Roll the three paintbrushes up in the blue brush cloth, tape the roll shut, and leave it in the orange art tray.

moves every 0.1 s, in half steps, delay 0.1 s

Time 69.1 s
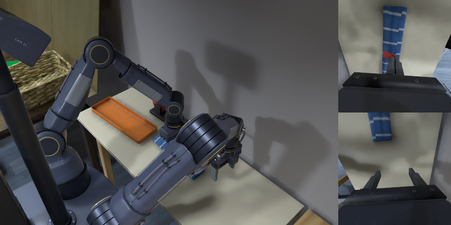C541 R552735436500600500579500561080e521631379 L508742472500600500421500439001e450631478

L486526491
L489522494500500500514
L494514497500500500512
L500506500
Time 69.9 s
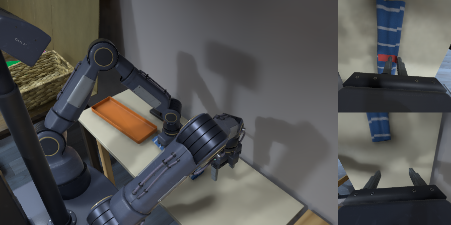C541 R552735436500600500579500561080e521631379 L507747471500600500421500439013e452633478

L499514501
L497510500501500499526
L497506500
L496504498500500500540
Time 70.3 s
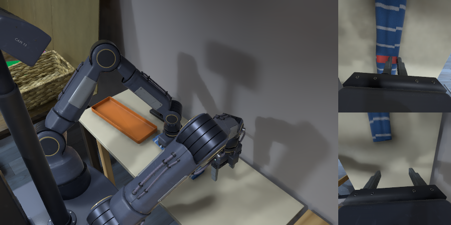C541 R552735436500600500579500561080e521631379 L507749471500600500421500439013e453634478

L490504493500500500540
L484504488500500500540
L478504485500500500529
L477502483
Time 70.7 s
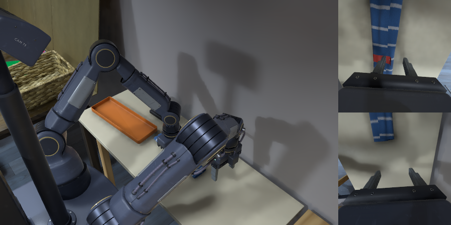C541 R552735436500600500579500561080e521631379 L505750470501600500421501438069e452633477

L478502485
L481502488
L488502492
hold
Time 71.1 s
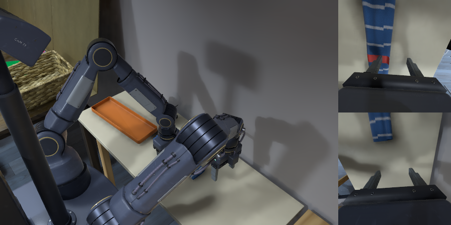C541 R552735436500600500579500561080e521631379 L502750467501600500421501439069e451631476

hold
hold
hold
hold
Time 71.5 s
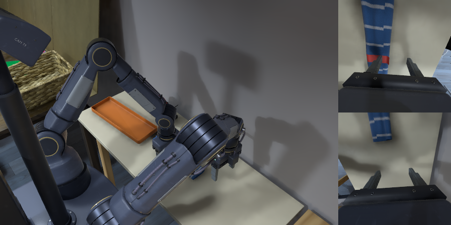C541 R552735436500600500579500561080e521631379 L502750467501600500421501438069e451631476

hold
hold
hold
hold
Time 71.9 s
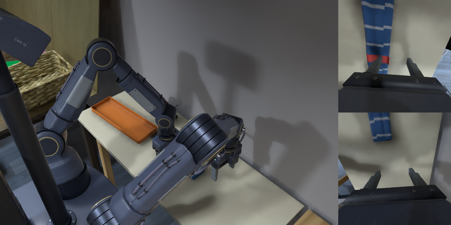C541 R552735436500600500579500561080e521631379 L502750467501600500421501438069e451631476

hold
hold
hold
hold
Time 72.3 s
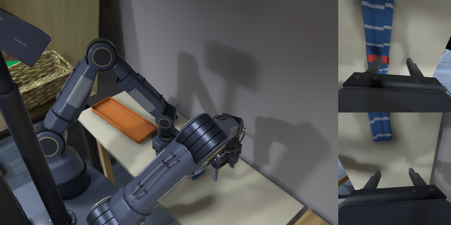C541 R552735436500600500579500561080e521631379 L502750467501600500421501438069e451631476

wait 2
L496494498
L494488497
L486490491
L479498484
